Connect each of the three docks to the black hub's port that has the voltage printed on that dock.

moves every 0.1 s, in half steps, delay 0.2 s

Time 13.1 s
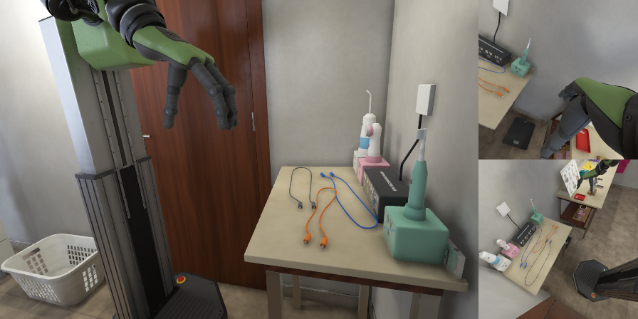C516 R484515344500600500591500458096t515488623i521606624m504606625r487607622e431400348

hold
Rm500498500
Ri498500500m500481499r500489501
Ri496500500m500456485r500458494
Ri495500500m502446462r502437467
Rm502461457r503451448
Ri498500500m502484471r502480459
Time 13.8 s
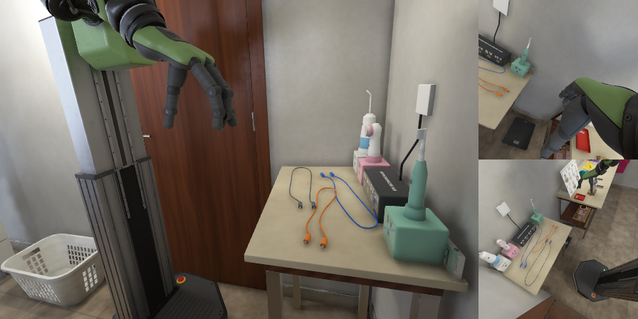C516 R484515344500600500591500458091t515488623i519605624m504582622r487588622e431400348

Rr501497481
Rm500499494r500499493
Rm500500495r500500495
hold
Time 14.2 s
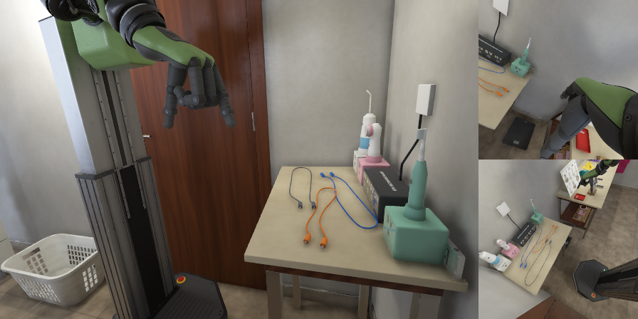C516 R484515344500600500591500458072t515488623i515605624m506544579r490540571e431400348

R498500498
R496500494500502498500
R493500489502506496500
R489502485502508496500
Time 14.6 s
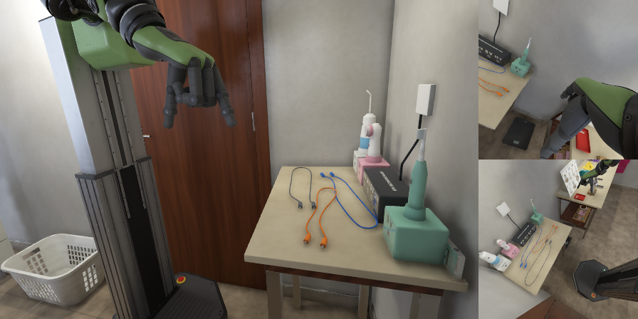C516 R484515344500600500591500458072t515488623i515606624m506544574r490540567e431400348

R484504479502508496500
R480504478502510494500
R478506474502512494500
R474508472503514494500
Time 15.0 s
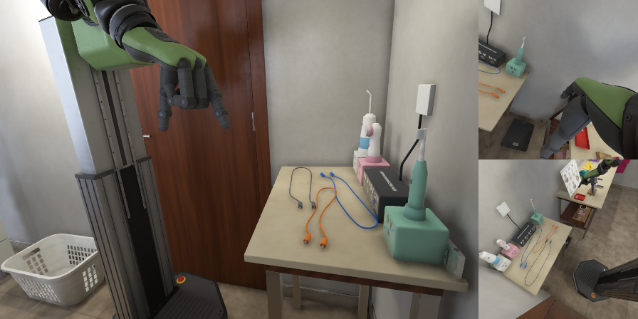C516 R481515340503600501589498454072t515488623i515606624m506544574r490540567e426402345

R469510470503516492500
R463512469503516492500
R459516467503518492500
R455520468503520492500
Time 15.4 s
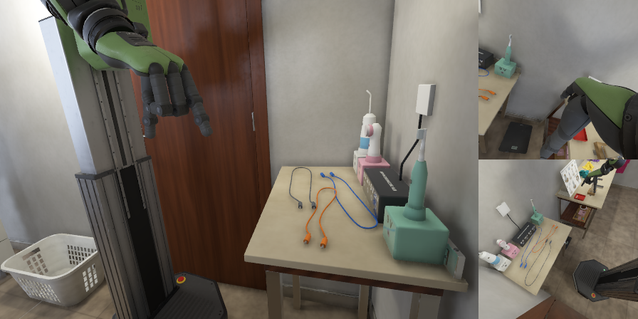C516 R476517334509600503583494445072t515488623i515606624m506544574r490540567e415407339

R451522470503522492500
R450526472503524492500
R444530477503524494500
R440534481505524494500
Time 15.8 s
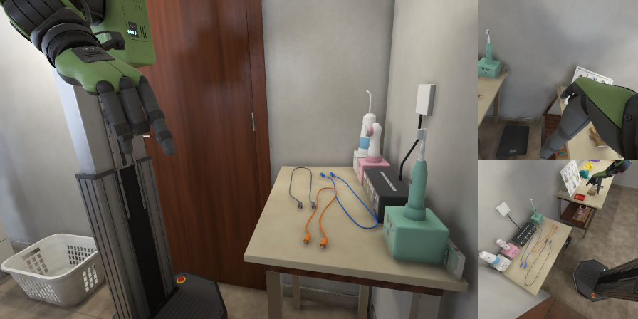C516 R467521327516599504573491433072t515488623i515606624m506544574r490540567e398416334

R439538485505526494500
R437542491507526493500
R438544497508526495500
R438546503508526495500
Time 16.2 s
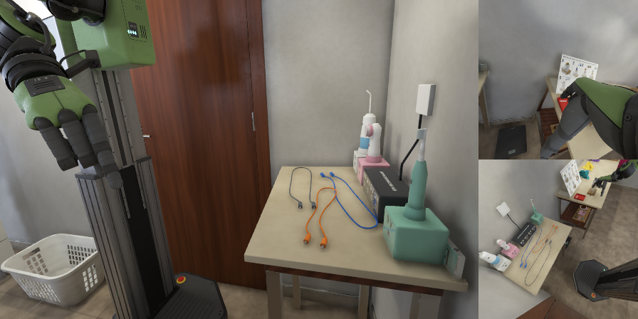C516 R454528323522597504559490420072t515488623i515606624m506544574r490540567e380430334

R439550511508526495500
R439552519510526497500
R442552525510526499500
R446554530510526499500
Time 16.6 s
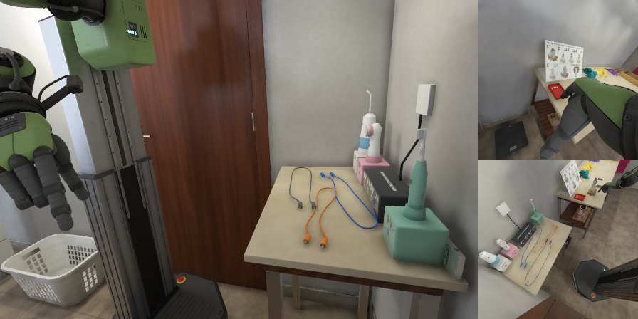C516 R441538323527596505541493409072t515488623i515606624m506544574r490540567e361446340

R451552536512524499500
R455552542512522499500
R460550545512522501500
R464548549512522499500
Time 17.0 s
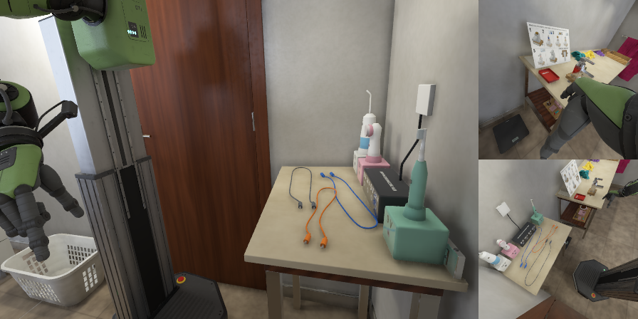C516 R429550329530595507523500403072t515488623i515606624m506544574r490540567e348462351

R470544551512520499500
R474540550512516501500
R478536550512514501500
R482534550512514501500
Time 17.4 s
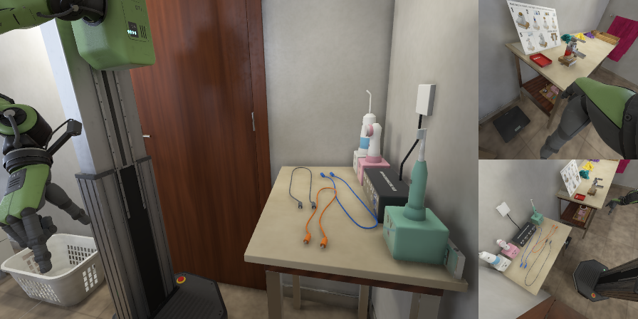C516 R421561340531594511507510401072t515488623i515606624m506544574r490540567e340476366

R486530547510514501500
R490526545510510499500
R493522539508508499500
R493518533508508501500
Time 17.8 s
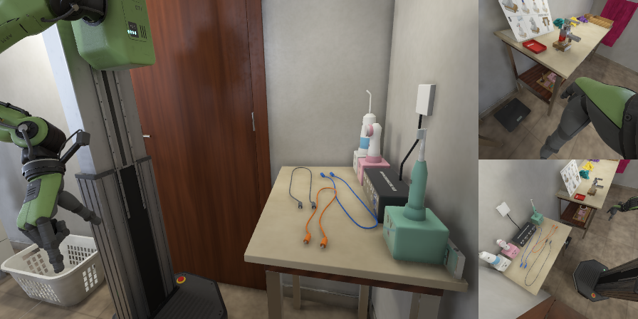C516 R417568350532593516496518402072t515488623i515606624m506544574r490540567e337485378

R496514526506506500500
R498510520504504500500
R497506514
R499502508502502500500
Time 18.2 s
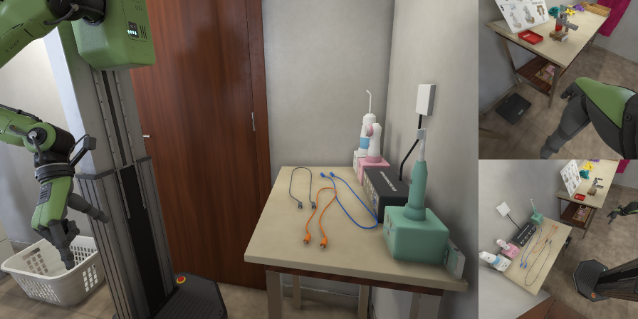C516 R416572358534592519491524403072t515488623i515606624m506544574r490540567e337489386

hold
hold
hold
B500500502
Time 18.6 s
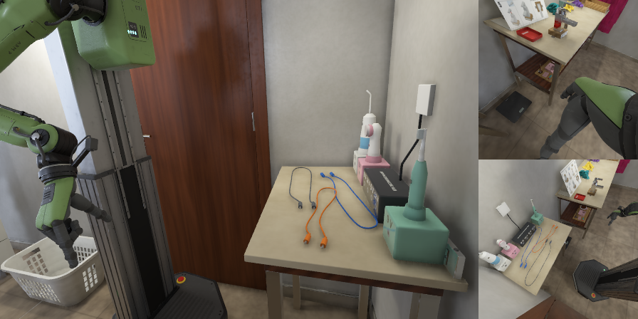C516 R416573359534592520489525404072t515488623i515606624m506544574r490540567e336490388

B502500507
B504500516
B506500525
R504500500 B508500533
R504500500 B510500541
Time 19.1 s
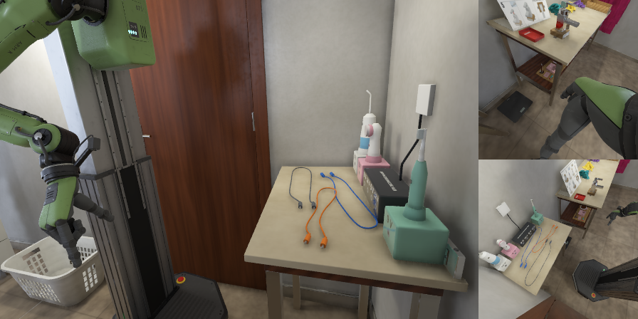C516 R418573360534592521491525404072t515488623i515606624m506544574r490540567e339490386

B511501549
R502500502 B513501556
R502500502 B514501561
B516501566
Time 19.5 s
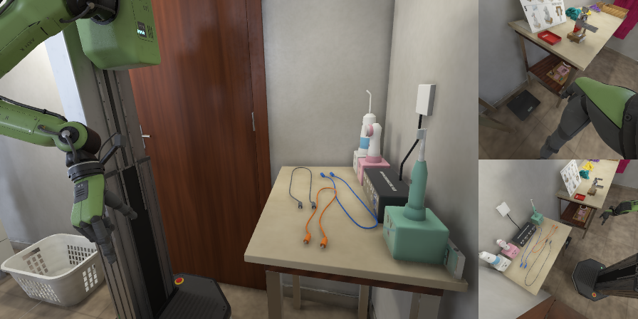C516 R435573361531592525503525403072t515488623i515606624m506544574r490540567e352490378

B517501572
R502500500500498500500 B518501576
B518501578
B519502581
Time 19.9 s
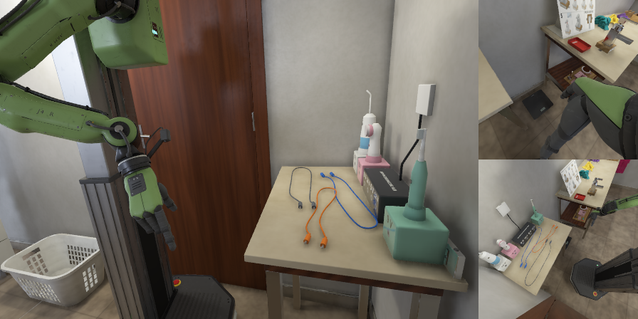C516 R461573369525592531522525406072t515488623i515606624m506544574r490540567e377491369

B519502582
B519502581
B519502579
B519502579
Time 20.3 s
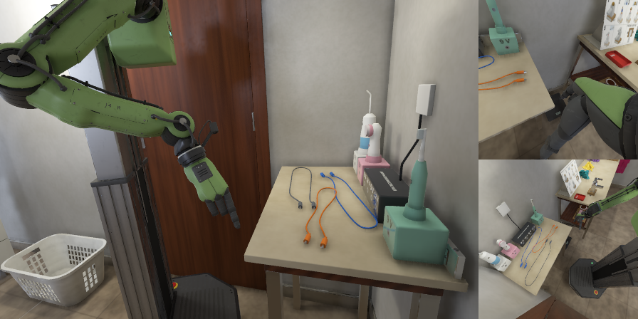C516 R490573384517592536546525415072t515488623i515606624m506544574r490540567e408491364

B518502576
B517502572
B516501568
B515501563
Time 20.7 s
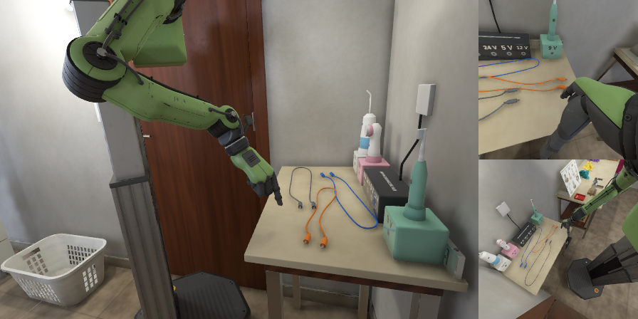C516 R514573406508592539565525428072t515488623i515606624m506544574r490540567e439491366

B514501557
B512501551
B510501544
R499500498 B508501536
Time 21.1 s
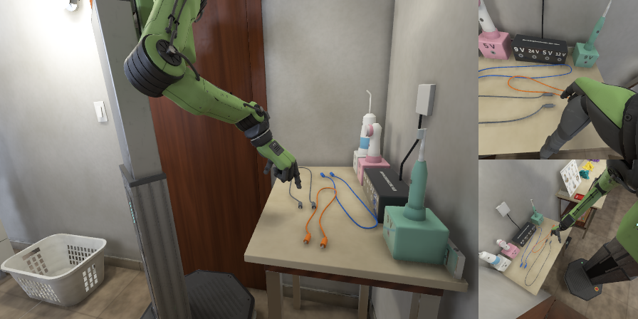C516 R529573428500592540577525442072t515488623i515606624m506544574r490540567e464491374

B506501528
B504501519
B503501511
R499498498500502500500
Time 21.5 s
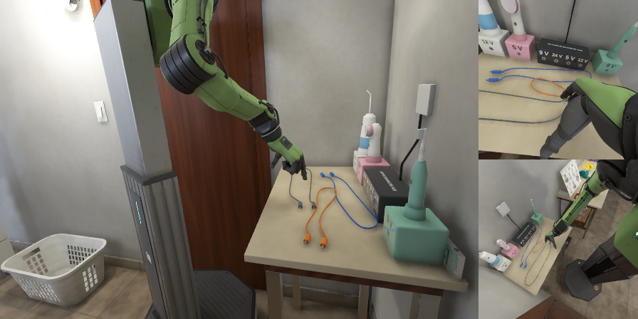C516 R536573441496592539583525451072t515488623i515606624m506544574r490540567e477490380

hold
hold
hold
hold
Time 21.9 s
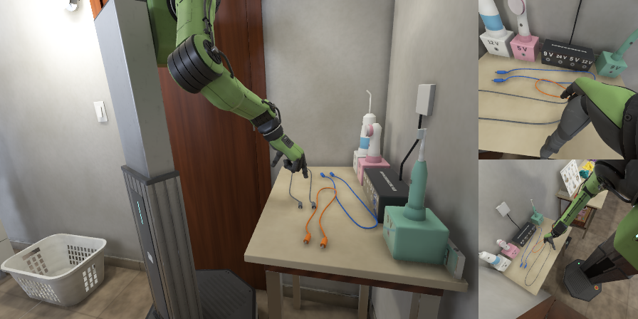C516 R537573443495592539584525452072t515488623i515606624m506544574r490540567e479490382

hold
B500500500 E494500
E474500
E442500
E408500
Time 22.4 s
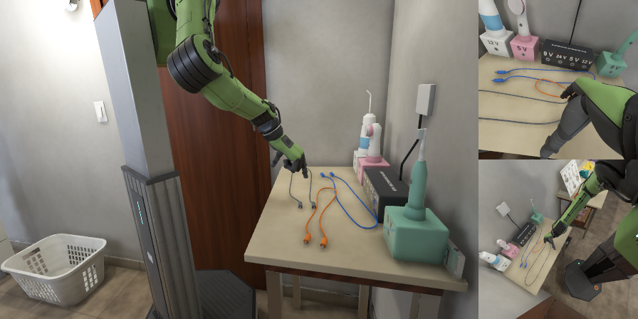C516 R537573443495592539584525452072t515488623i515606624m506544574r490540567e479490382

E381500
E364500
E361500
E372500
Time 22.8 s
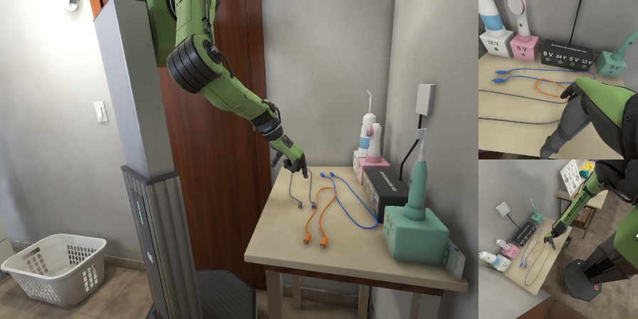C516 R537573443495592539584525452072t515488623i515606624m506544574r490540567e479490382

E396500
E431500
hold
hold
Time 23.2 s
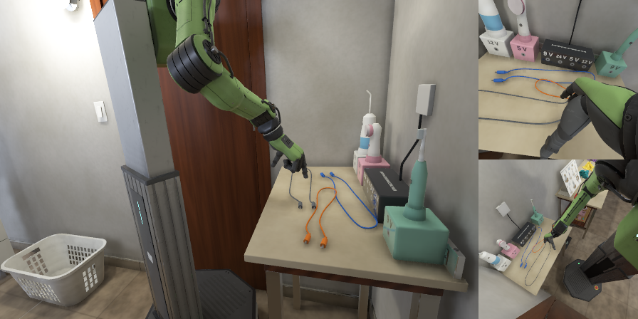C516 R537573443495592539584525452072t515488623i515606624m506544574r490540567e479490382

hold
hold
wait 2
R502500502t500501500i500499500
R512498509500496498500t500509502i500491502
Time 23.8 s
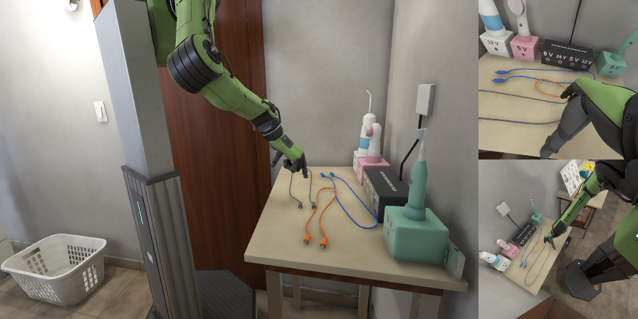C516 R537573443495592539584525452072t515488623i515606624m506544574r490540567e479490382

R523494515502490494500t500513501i500488501
R545492528503478488500t500514499i500485496
R562492541503466480500t500511494i500488491
R581496555501458474500t500511488i501487483
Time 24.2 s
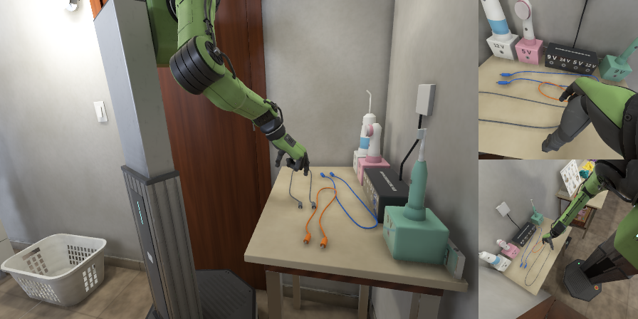C516 R541572446496592540587523457055t515499625i515594625m506544574r490540567e480491382

R593500561502454468500t501511485i501489487
R599510565502458464500t501511488i501490493
R599520565502464464500t501512493i501490498
R597532565500472466500i500495500
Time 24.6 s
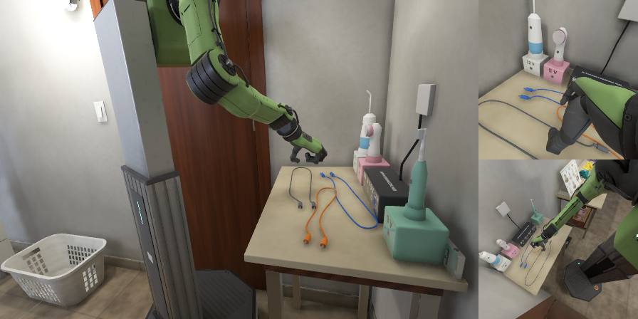C516 R559572457502591541599503487031t516514611i516576608m506544574r490540567e486497388

R591542561498480472500t500503500i500496500
R577546552495490480500i500498500
R562544539497498490500
R539538524498502498500t500502500
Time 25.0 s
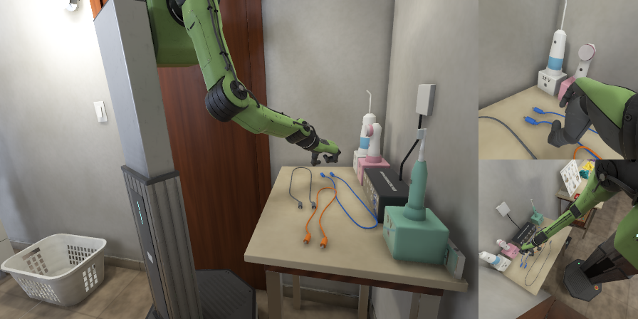C516 R578579471516590541598480506018t517523607i517569608m506544574r490540567e492510407

R521528513498504502500t501504498i501495498m500500499r500500499
R510516505500504504500t501503500i500499500m501500500
R504504500500502502500t500504499i500497499m500500499
Rt500500501i500502501m500500501
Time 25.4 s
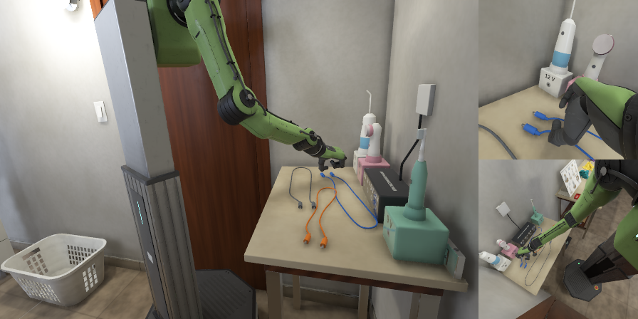C516 R586587476518590539598479505014t517526606i518565607m506544574r490540566e498515421

hold
R500500500t500499500
R506504508500502502500
R511512519502506506500
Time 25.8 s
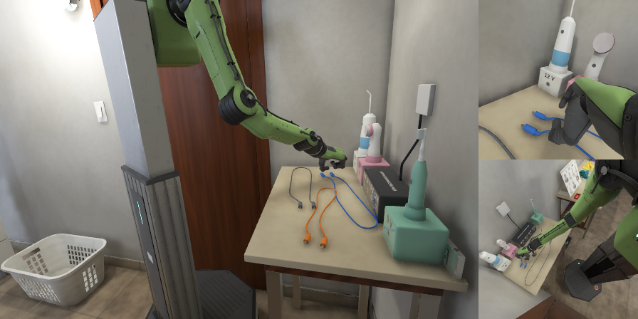C516 R586587476518590539598479504014t517526607i518567608m506544574r490540566e499515422

R516520531503510510500
R522528539503512512500
R520530533501512512500
R515528523499510512500
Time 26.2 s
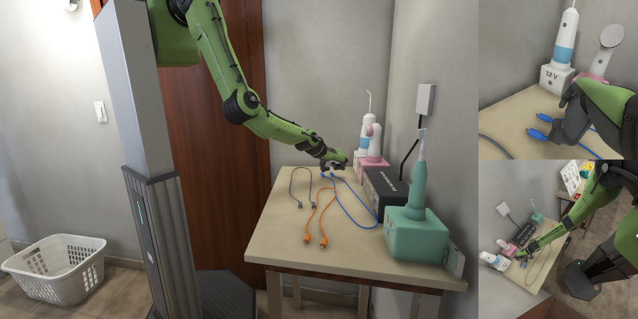C516 R589590481515590540599484499014t517527606i518567608m506544575r490540566e501516427

R507522512497506510500
R504516506498504506500
R506510500498504504500
R508510498498504504500
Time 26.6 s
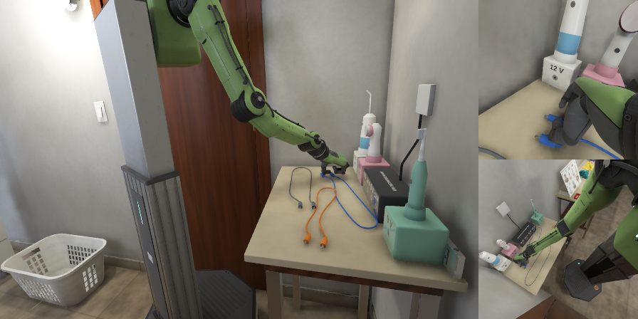C516 R591596485510592538599492492014t517527606i518567608m506544575r490540566e506516438

R510514499498504504500
R510516497498504504500
R506512494t499499501
hold
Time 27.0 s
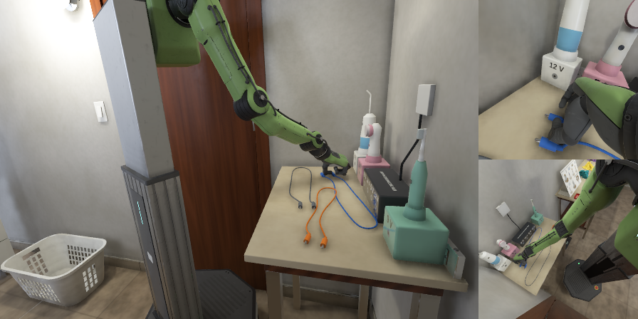C516 R593597486509592537599495490013t518528606i518567608m506544575r490540566e509515441

hold
R502498498500500500500
hold
hold
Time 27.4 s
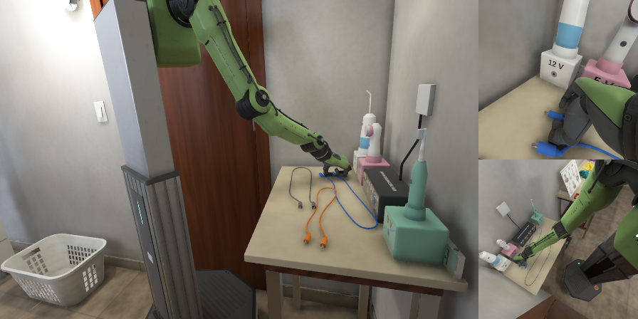C516 R593599485508593537599495489014t517527607i518567608m506544575r490540566e510515442

R500502500
R500502498500502502500
hold
R500502500
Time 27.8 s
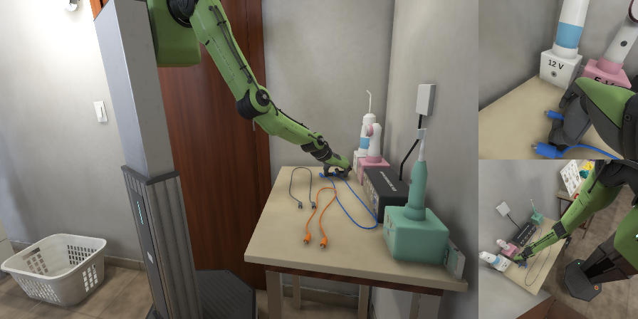C516 R594599485508593537599496489014t517526607i518567608m506544575r490540566e510515443

hold
hold
Rt500505500i500495500
hold
Ri500495500
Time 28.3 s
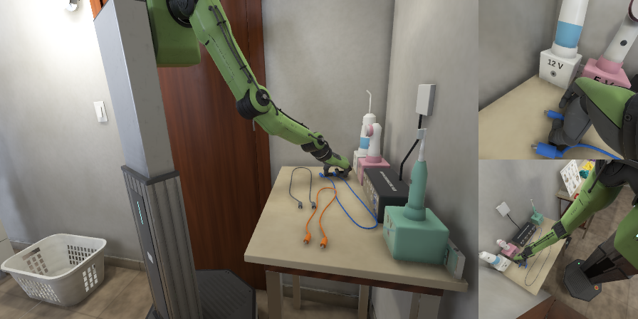C516 R594599485508593537599496488014t517527607i518567608m506544575r490540566e511515443

Rt500502500i500495500
Rt500502500i501495500
Rt500502500i501495500
Rt500503500i501495500
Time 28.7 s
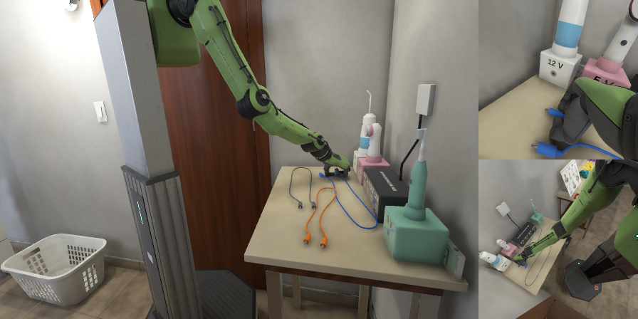C516 R593599485508593537599496488006t517531607i518560608m506544575r490540566e511515443

Rt500501500i500499500
Rt500501499i500498498m500500499
Rt500504498i500496497m500500497r500501498
Rt500503498r500500497
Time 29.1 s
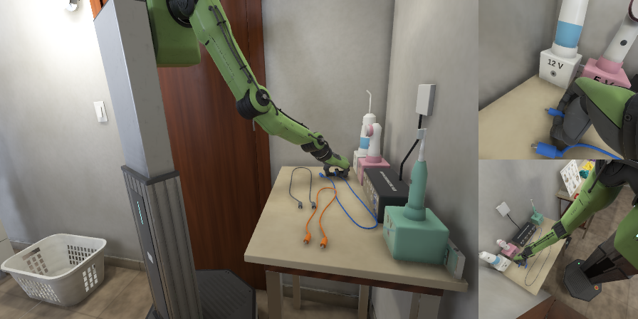C516 R594599485508593537599496488003t518533607i519557609m506544575r490540566e511515443

Rt500501499i500498499m500500497r500500497
Rm500500497r500500497
Rm500500497
Rm500500497r500501498
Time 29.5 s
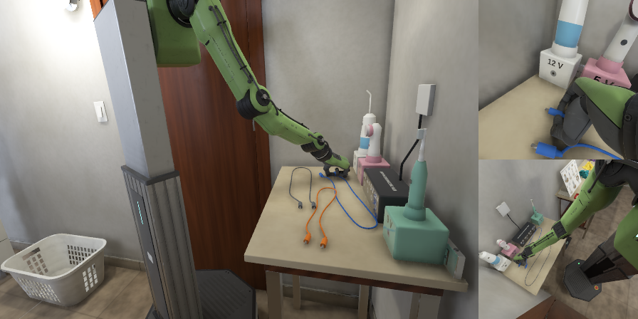C516 R594599485508593536599496488002t518533606i518557608m506544571r490540562e511515443

hold
hold
R500492500500498496500
R500482500502496494500
R500470500505496490500
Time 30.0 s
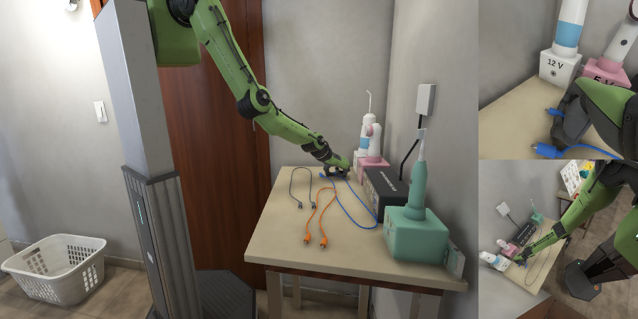C516 R594599485508593537599496488002t518533606i518557608m507544567r490541560e511515443

R500456502507496490500
R502440506512502493500
R505426510520512497500
R509412515530530510500
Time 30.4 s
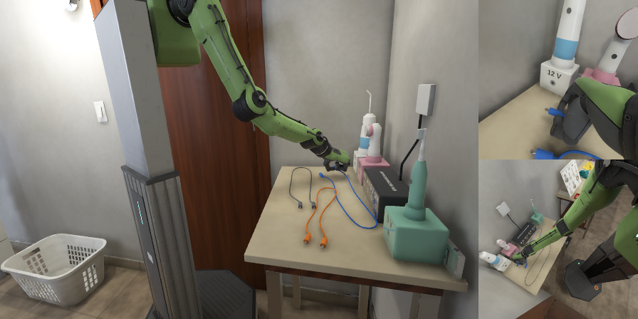C516 R594591485513591540599490490002t518533606i518557608m507544567r490541560e507516437

R511404517539546520500
R509410521543556526500
R509422521543562528500t500502499i501497498m500500499r500501499
R511436521540564530500i501496498m500501498r500501498
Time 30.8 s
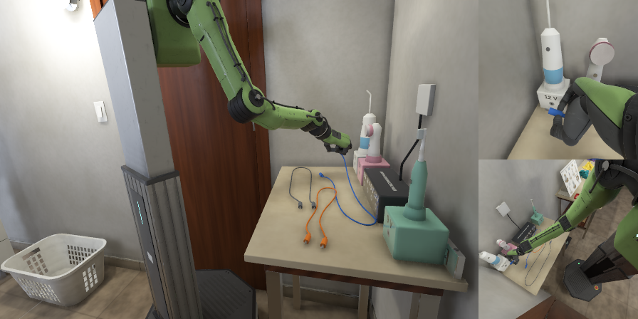C516 R596572489518580557593504464002t518533606i518557608m507544567r490541560e505515429

R509450521538564530500t500503499m500500497r500501497
R507462520533558526500t500503498i500495498m500500497
R507470516527550521500t501504497i501495497m500501498r500501498
R505480512519536515500t500503498
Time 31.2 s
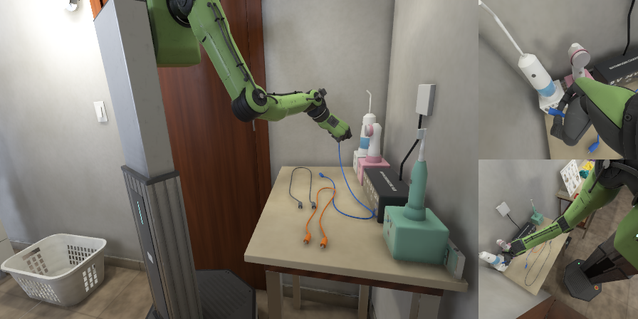C516 R599558494532566567563538432002t518534606i519557608m507544565r490542557e507515432

R503486510514522509500t500500499i501497499
R502492504506510504500t500499500i500498499m500500501r500499501
Rm500499502r500499502
R500500500500500500500m500499503r500499502
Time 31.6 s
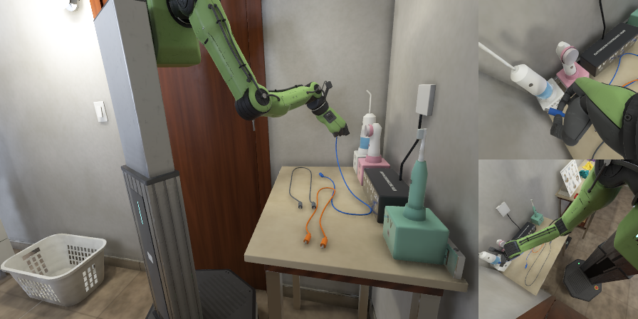C516 R600554496542561567541552425003t518533606i519557608m507545564r490543556e510515438

Rt500502499i500497499
hold
R500508500e500508500
R500522500e500522500
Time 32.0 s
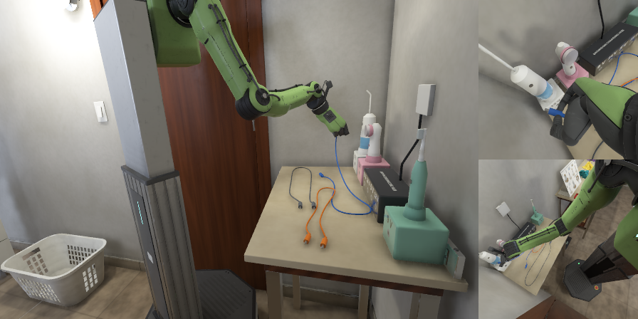C516 R600554496542561567541553425002t518533606i518557608m507544566r490542558e510515438

R500536500e500536500
R500546502e500542500
R500552502e498544502
R500550502e498544502
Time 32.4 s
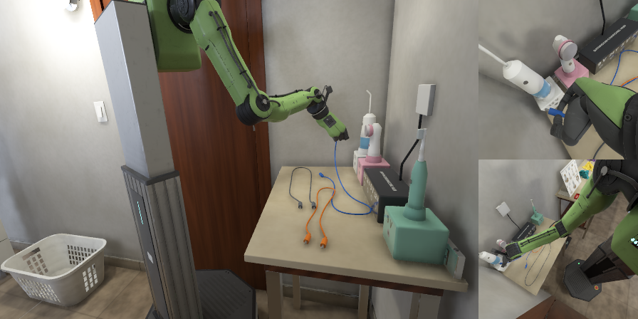C516 R600560496542562567541552425002t518534606i518557608m507544566r490542558e510519438

R500546500e500544500
R500542500e500544500
R500544500e500544500
R500544500e500544500
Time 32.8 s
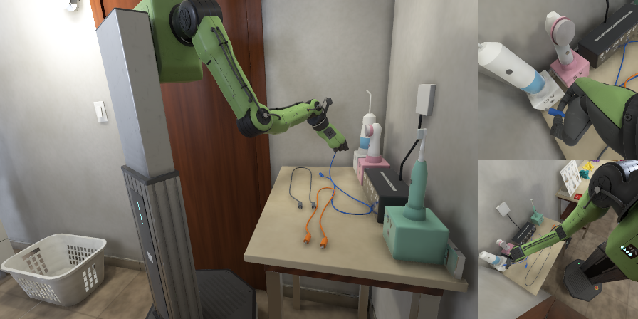C516 R600570496542561567541553426002t518534606i518557608m507544566r490542558e510529439

R498542500e500544500
R498532500e500542498
R500518500e502528498
hold
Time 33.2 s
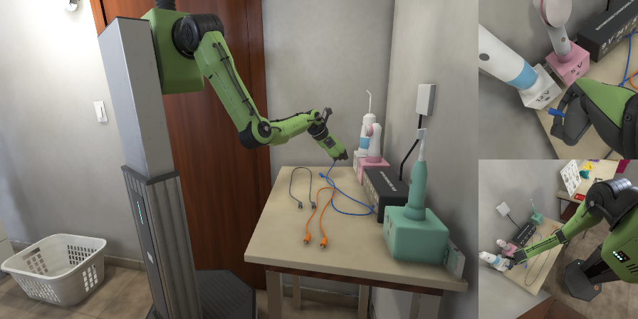C516 R600580496542561567541553426002t518534606i518557608m507544566r490542558e510538438

hold
hold
hold
R496498504504506502500
